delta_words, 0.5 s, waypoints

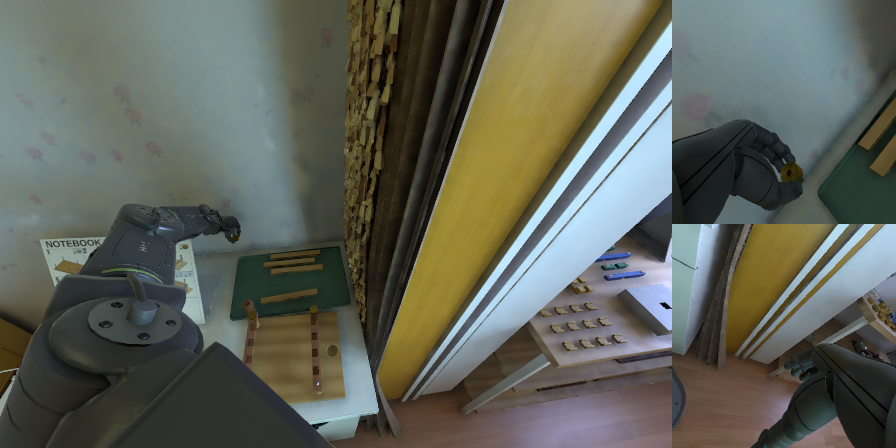R 312 857 -94, -3 100 -9, 31 10 94, 81, tips 13 -10 103, 18 89 104, 3 90 105, -11 90 102, -24 88 86. L -350 679 620, 0 100 0, -7 0 -100, 17, tips 13 -24 104, 21 -54 105, 6 -53 105, -9 -36 47, -18 -36 43. Base. Head 35 45. Camera 1583, 0 70 71, 100 0 0

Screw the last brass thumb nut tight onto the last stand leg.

R up 9 L right 1 up 9 close 15t502484495i498509498m500507497r500501501l500500500 B500500500 E499500
